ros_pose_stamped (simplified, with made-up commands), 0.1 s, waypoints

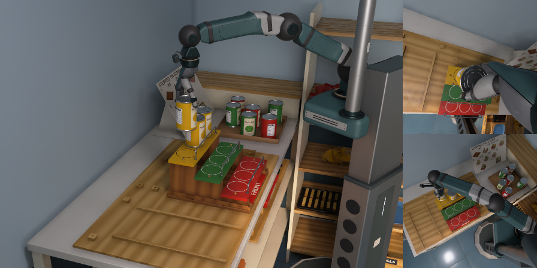R 305 601 366, -60 1 -80, 80 -2 -60, 83, tips 17 34 126, 24 131 110, 4 134 117. Base. Camera -896 1641 969, 68 -61 -41, -67 -75 1
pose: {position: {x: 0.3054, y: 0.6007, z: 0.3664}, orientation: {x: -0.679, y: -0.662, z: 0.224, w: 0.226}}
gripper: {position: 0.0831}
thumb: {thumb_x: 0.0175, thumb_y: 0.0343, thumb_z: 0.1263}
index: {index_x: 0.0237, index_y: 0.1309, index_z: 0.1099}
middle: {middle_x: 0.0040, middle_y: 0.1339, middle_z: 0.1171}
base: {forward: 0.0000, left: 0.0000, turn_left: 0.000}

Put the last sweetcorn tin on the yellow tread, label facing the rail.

pose: {position: {x: 0.3054, y: 0.6007, z: 0.3124}, orientation: {x: -0.679, y: -0.662, z: 0.223, w: 0.226}}
gripper: {position: 0.0691}
thumb: {thumb_x: 0.0199, thumb_y: 0.0601, thumb_z: 0.1176}
index: {index_x: 0.0230, index_y: 0.1221, index_z: 0.1159}
middle: {middle_x: 0.0040, middle_y: 0.1339, middle_z: 0.1173}
base: {forward: 0.0003, left: 0.0000, turn_left: 0.001}
